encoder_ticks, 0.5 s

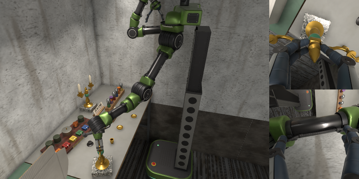R joints -3 76 131 -2 114 1, 270 -205 1615, 0 0 -100, 100 0 0, 126, tips 0 -75 146, 12 74 147, -12 74 147. L joints 60 38 48 35 -104 65, 416 686 1011, -1 1 -100, 54 -84 -1, 24, tips 0 22 145, 12 -19 146, -12 -19 146. Torso joints 830. Base. Camera -21 1383 1854, 25 -83 -49, -96 -28 -1
2017,2907,3535,2027,3344,2063,126,0,-75,146,12,74,147,-12,74,147,2736,2480,2594,2451,865,2790,24,0,22,145,12,-19,146,-12,-19,146,830,0,0,2048

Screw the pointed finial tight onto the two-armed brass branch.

2017,2906,3534,2026,3345,2063,126,0,-75,146,12,74,147,-12,74,147,2720,2292,2902,2364,1283,3568,24,0,21,145,12,-20,145,-12,-20,146,830,0,0,2048
